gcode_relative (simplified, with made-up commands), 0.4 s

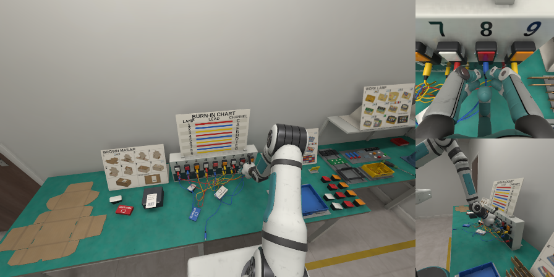R 677 -189 151, 74 0 -68, -55 -59 -60, 22, tips 0 -17 147, 16 -5 147, 13 14 144, 12 -17 93, -17 -7 143. Base. Camera 29 172 1010, 76 -12 -64, -16 -99 0

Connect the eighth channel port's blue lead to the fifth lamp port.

G91 G1 X-50.2 Y29.9 Z0.3 A-1.1 B0.1 C11.0 S20.0
M100 (middle) -3.0 -1.4 1.6
M100 (little) 2.2 1.6 2.2
